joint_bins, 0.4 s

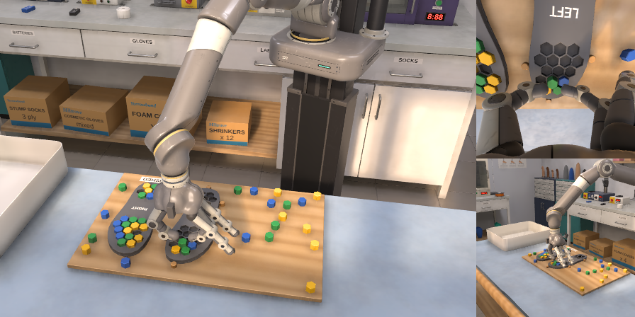R joints 4 66 4 70 -14 53 -128, 723 -7 53, -2 6 -100, -38 92 6, 21, tips 0 -25 158, 30 117 163, 0 20 160, -30 117 163. Torso joints 881. Base. Camera 1385 535 862, -71 -42 -56, -52 86 1

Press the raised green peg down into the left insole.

130 130 133 129 131 128 127 36 128 128 128 128 130 125 128 128 128 128 131 126 128 128 128 128
